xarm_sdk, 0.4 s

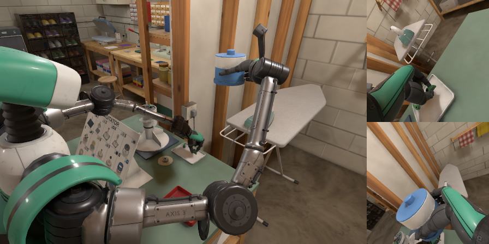R 625 -152 523, 8 93 -37, 100 -9 -1, 91, tips 14 -11 123, 20 96 126, 4 95 126, -13 93 122, -28 94 107. L 661 42 55, 6 16 -99, -94 33 -1, 1, tips 15 -34 124, 16 -56 125, 7 -44 69, -10 -41 61, -21 -41 55. Base. Camera -12 -542 738, 61 61 -50, 71 -71 0
right.set_servo_cartesian([624.5, -152.1, 522.8, -177.9, -68.4, 83.0])
right.set_gripper_position(807)
right.move_thumb(14.5, -10.7, 123.4)
right.move_index(20.3, 95.6, 126.2)
right.move_middle(3.9, 95.3, 126.2)
right.move_ring(-12.9, 93.1, 122.2)
right.move_little(-27.8, 94.1, 107.3)
left.set_servo_cartesian([660.5, 41.6, 55.4, -179.7, 9.9, -109.4])
left.set_gripper_position(11)
left.move_thumb(15.1, -34.0, 124.3)
left.move_index(16.0, -56.4, 125.5)
left.move_middle(6.6, -44.0, 68.6)
left.move_ring(-9.7, -40.9, 60.6)
left.move_little(-21.3, -40.5, 54.9)
base.move(0.0, 0.0, 0.0)

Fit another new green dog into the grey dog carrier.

right.set_servo_cartesian([624.1, -151.9, 523.1, -177.9, -68.5, 83.0])
right.set_gripper_position(675)
right.move_thumb(16.5, 24.3, 127.4)
right.move_index(19.9, 75.6, 127.2)
right.move_middle(5.0, 83.2, 125.3)
right.move_ring(-12.9, 90.0, 122.4)
right.move_little(-27.8, 94.9, 107.4)
left.set_servo_cartesian([650.2, 82.8, 123.9, -179.6, 10.4, -94.3])
left.set_gripper_position(0)
left.move_thumb(15.8, -38.1, 123.3)
left.move_index(17.0, -52.6, 124.3)
left.move_middle(6.5, -43.9, 69.0)
left.move_ring(-9.8, -41.0, 60.3)
left.move_little(-21.0, -40.5, 54.9)
